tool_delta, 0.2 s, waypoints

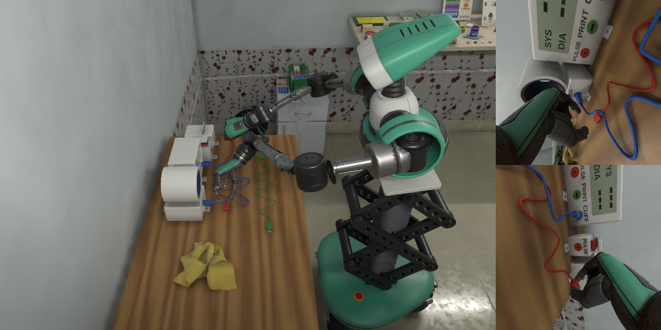R -109 1015 1458, -24 76 60, -93 0 -37, 4, tips 15 33 124, 15 61 125, 7 44 63, -10 41 56, -22 41 51. L -119 1016 1094, -1 76 -65, 100 0 -1, 17, tips 16 -25 124, 15 -69 125, 7 -44 74, -10 -40 66, -22 -39 59. Base. Camera 1074, -2 62 78, 100 4 0

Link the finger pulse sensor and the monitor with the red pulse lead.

R506499488488500486496t500508498i501492497m500500500r500502500l501499500 L500500500500500500501t500500500i500500500m500500500r500500500l500500500 B500500500
